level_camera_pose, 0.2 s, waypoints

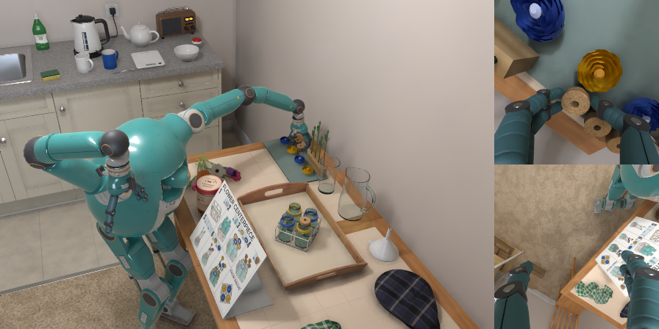R -319 949 1050, 0 100 0, 46 0 89, 126, tips 0 -75 146, 12 74 147, -12 74 147. L 307 1416 2091, 15 99 3, -86 12 50, 37, tips 0 28 145, 12 -27 147, -12 -27 147. Base. Camera 1454, 1 59 80, 100 -2 0
R420737512500600500546500589126t500500500i500500500m500500500 L577854773515599503414512550037t500500500i500500500m500500500 B500500500

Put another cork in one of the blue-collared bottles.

L577854773516599502415512552021t500498500i500505500m500503500
